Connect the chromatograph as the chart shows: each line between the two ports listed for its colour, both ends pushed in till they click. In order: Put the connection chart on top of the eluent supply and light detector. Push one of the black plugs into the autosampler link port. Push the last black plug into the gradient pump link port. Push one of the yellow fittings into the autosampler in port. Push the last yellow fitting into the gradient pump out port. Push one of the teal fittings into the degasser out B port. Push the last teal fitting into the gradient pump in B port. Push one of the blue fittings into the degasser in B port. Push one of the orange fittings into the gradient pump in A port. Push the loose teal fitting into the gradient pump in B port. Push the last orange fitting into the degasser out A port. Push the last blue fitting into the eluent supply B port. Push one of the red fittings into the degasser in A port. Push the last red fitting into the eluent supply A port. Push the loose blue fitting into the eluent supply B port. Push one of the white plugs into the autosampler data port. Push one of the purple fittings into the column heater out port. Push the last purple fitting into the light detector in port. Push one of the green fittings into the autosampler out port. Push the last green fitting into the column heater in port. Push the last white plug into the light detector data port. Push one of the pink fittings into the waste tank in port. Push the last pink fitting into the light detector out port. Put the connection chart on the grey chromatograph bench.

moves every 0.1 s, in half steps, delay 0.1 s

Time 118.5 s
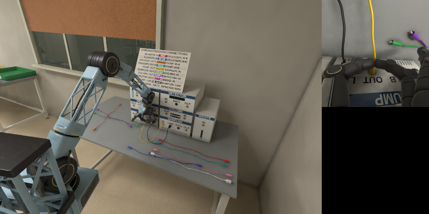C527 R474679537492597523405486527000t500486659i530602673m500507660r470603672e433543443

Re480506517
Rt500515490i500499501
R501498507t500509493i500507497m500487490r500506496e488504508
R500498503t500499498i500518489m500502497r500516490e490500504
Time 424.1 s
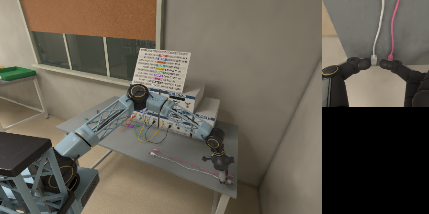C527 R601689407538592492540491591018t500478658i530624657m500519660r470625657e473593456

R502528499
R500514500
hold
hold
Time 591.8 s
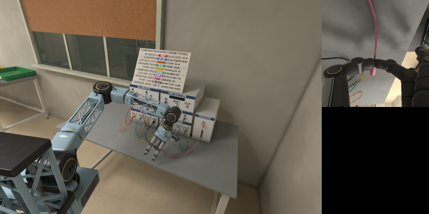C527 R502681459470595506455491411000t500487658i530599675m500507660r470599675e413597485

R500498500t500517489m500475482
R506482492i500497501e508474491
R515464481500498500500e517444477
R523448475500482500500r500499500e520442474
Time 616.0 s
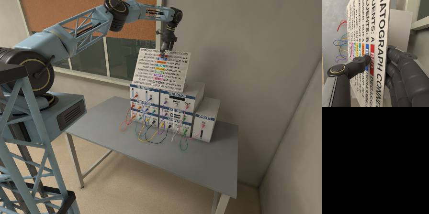C527 R506547568478596515537494593002t500478675i530506678m500503677r470501676e442488474

R475458432481498509500t500509497m500494497r500496498
R469440434483498507500t500510497m500494497r500495498
R466430442487500503500t500511496m500494497r500494497e462450490
R458446446491500502500r500493497e441444490
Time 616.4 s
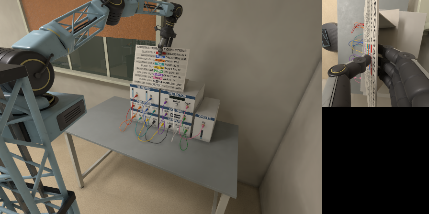C527 R501537556473596505537506593000t500480675i530502677m500501677r470501677e435478471

R450472446t500512496i500495498m500493498r500492497e424438489
R444488442t500513495i500494497m500493497e413434483
R436492433t500514495i500493497m500493497e405430477
R430494426497500500500t500515494i500492497m500492496r500492496
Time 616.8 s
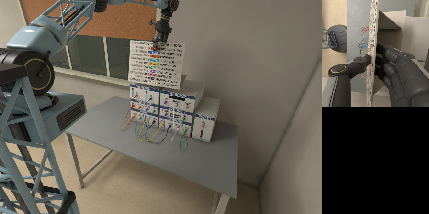C527 R490532544472596503537508593000t500480675i530503677m500501677r470500677e417464468

R426494424
R426496424t500516493i500492496m500491495r500491495
R428496424e418440452
R426494424497500500500t500518493i500491496m500490496r500490495e423444448
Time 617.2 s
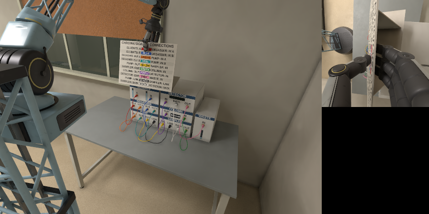C527 R475532528472596503537508592000t500480675i530502677m500501677r470499677e399449458

R426494424e430444442
R427496426t500519492m500489495e436444436
R428496424t500520491i500490495r500489494e442446431
R428496424497502500500e447448424
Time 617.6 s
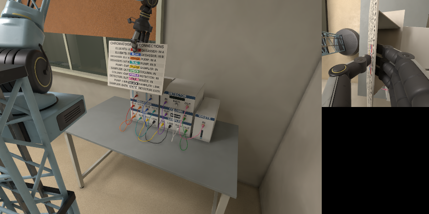C527 R459532512473596503538508592000t500480675i530502677m500501677r470499677e385437444

R427496423e450450419
R427496426t500522490i500489494m500488493r500488493e457452415
R431496430e466456413
R436496433e475460413
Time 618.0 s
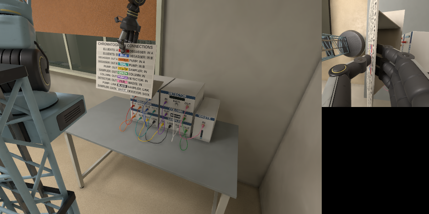C527 R444532497473596503539508592000t500480675i530502677m500500677r470499676e376426426

R443498441e481464418
R448498447e489468424
R451500450e494472426
R451520450e496478435
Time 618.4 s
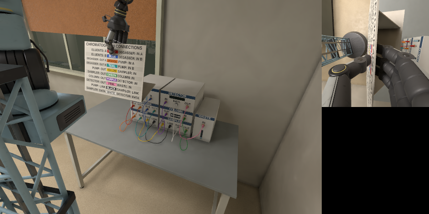C527 R432532485473596503539508592000t500480675i530502677m500501677r470499676e373419408

R452546449500500500500e496484450
R467574465e492500497
R484590485e487518546
R497600500e487530576
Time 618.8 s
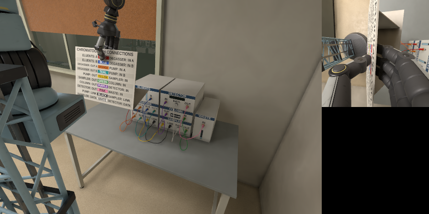C527 R424544475473596503539508592000t500480675i530502677m500501677r470499676e372419407

R501600502e490534583
R500600497e496538583
R500600497e497542582
R500600500e503546582
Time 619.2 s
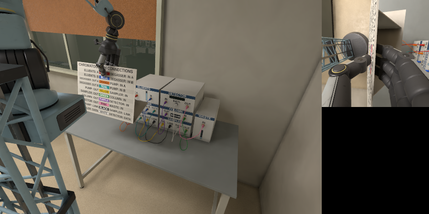C527 R424566476472596502539509592000t500480675i530502677m500501677r470499676e370427425

R500600500e507548581
R502598499e512554580
R502598499e513556579
R502600499i500489495m500487493r500487493e518558578
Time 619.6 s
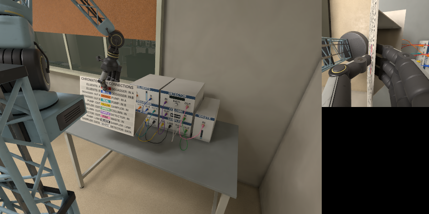C527 R424588476472596502539509592000t500480675i530502677m500501677r470499676e372439444

R500598500e518564575
R502592499
R500580500
R500562500
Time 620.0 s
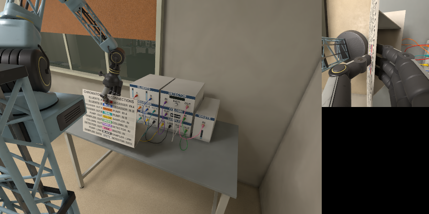C527 R424609476472596502539509592000t500480675i530502677m500501677r470499676e376451459

R500544500
R502522499e502520517
hold
R500498500
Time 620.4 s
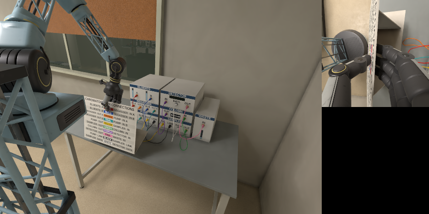C527 R424617476472596503539509592000t500480675i530502677m500501677r470499676e377456463

hold
hold
R500510500
R501526502
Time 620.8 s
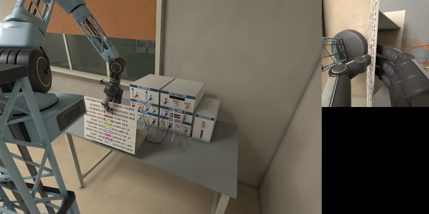C527 R424617476473596503539508592000t500480675i530502677m500501677r470499676e377457464

R503536503
R502538506
R506532513
R511524525e504532523
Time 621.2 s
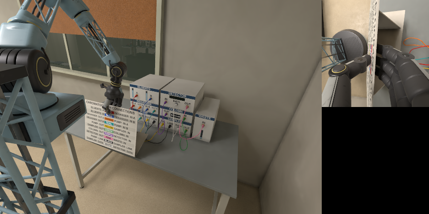C527 R424625477473596502539509592000t500480675i530502677m500501677r470499676e380463469

R516518534
R516514536
R516514536
R516514536
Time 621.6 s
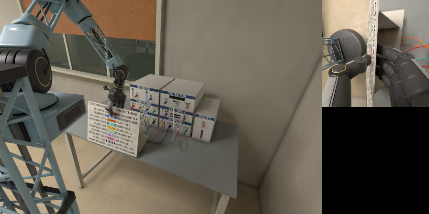C527 R427629484472596502539509592000t500480675i530502677m500501677r470499676e381469473

R516516536
R515518535e503530516
R516516536
R516510536t500521491i500486493m500486492
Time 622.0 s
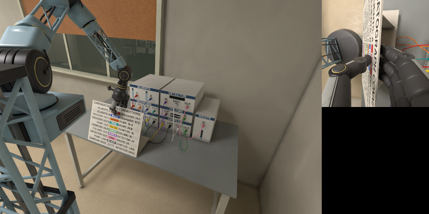C527 R430633492472596502539509592000t500481674i530504678m500501677r470499676e383474476

R517506538502500499500t500523490i500486493m500487494r500490495
R517500538
R515498535
R514498528e501512507
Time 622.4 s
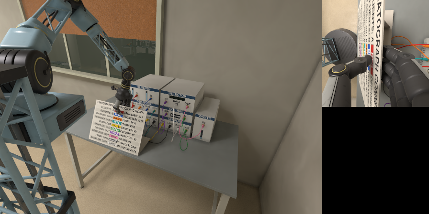C527 R434634500472596502539509592000t500481674i530504678m500502678r470500677e384477478

R509500516
hold
hold
hold
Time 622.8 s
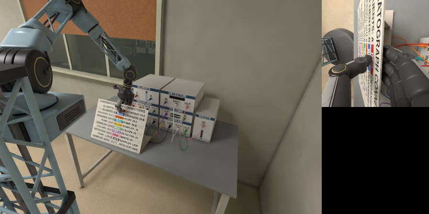C527 R435634503473596502539509592000t500481674i530504678m500502678r470500677e384479479

R503500503
R504502507
R504504507
R504504507
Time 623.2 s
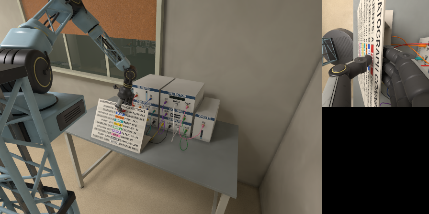C527 R436634504473596502539509592000t500481674i530504678m500502678r470500677e384479479

R504504505
hold
hold
hold
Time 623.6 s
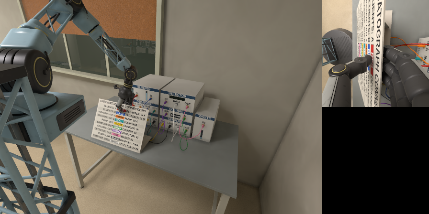C527 R436634505473596502539509592000t500481674i530504678m500502678r470500677e384480479

Rt500521491i500486493
R500502500t500510496i500493497m500494497r500495497
R498500501t500499500i500500501m500500501r500500501
R498500501i500501500m500501500r500501500
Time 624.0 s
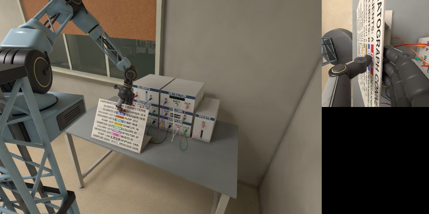C527 R436634505473596502539509592000t500480674i530505679m500503678r470500677e384480479

hold
Rt500499500i500501499m500501499r500501499
R502496499i500501499m500501499r500501499
R507476499t500494500i500506499m500506500r500506500
R513452497t500488501i500512500m500513500r500514501
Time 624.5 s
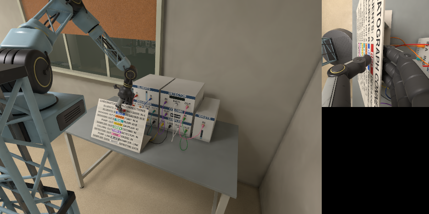C527 R436633505473596503539509592005t500477675i530508678m500505678r470503677e384478478

R520424496t500486501i500517500m500517500r500517501e495454473
R520406490t500486501i500517500m500518500r500518501e488442465
R509392476499500496500t500487501i500516500m500517501r500519501e475422447
R493384461501500492500t500489500i500512500m500514500r500516500e456408429
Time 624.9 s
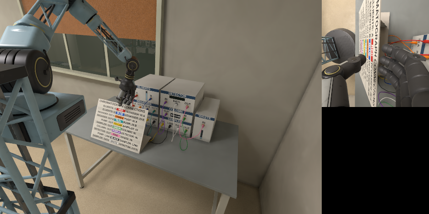C527 R440614502474596503539508592041t500462676i530527678m500526678r470524678e382465470

R475388447501500489500t500494500e440404414
R463398442502498487500t500498500m500504500e435406405
R461414446501498489500t500501500e440420407
R468428454499500490500t500502500e450436416
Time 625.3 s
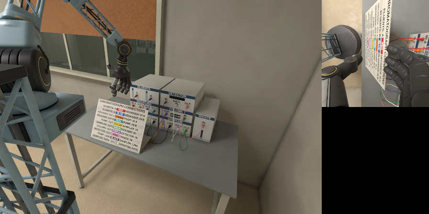C527 R434592491482598506539502592055t500457676i530534678m500534678r470535678e370445451

R477446464498500491500t500503500e462454432
R485462476499500493500t500503500e473468451
R492480488t500503500e485486473
Rt500503500
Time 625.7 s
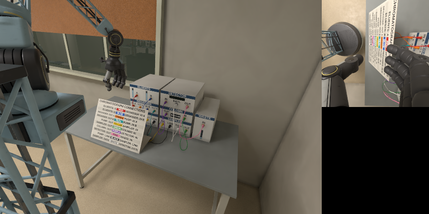C527 R430583485487599506540499592052t500459676i530534678m500534678r470535678e365437439

Rt500503500
Rt500503500
hold
hold
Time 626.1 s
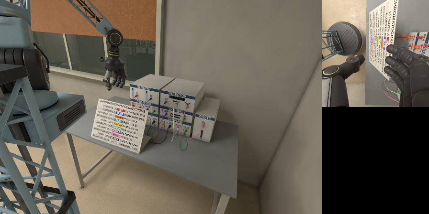C527 R430583485487599506540500592049t500462676i530534678m500534678r470535678e364437439

hold
hold
hold
hold
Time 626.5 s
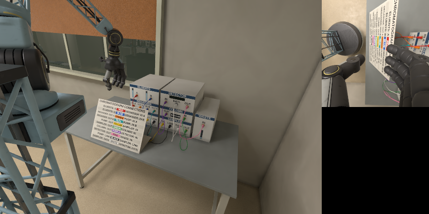C527 R430583485487599506540500592049t500463676i530534678m500534678r470535678e364438439

hold
hold
hold
hold
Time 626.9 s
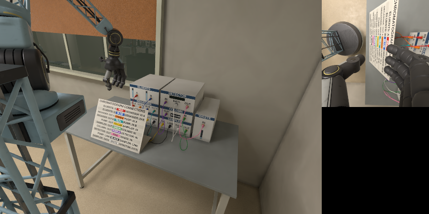C527 R430583485487599506540500592049t500463676i530534678m500534678r470535678e364438439

done
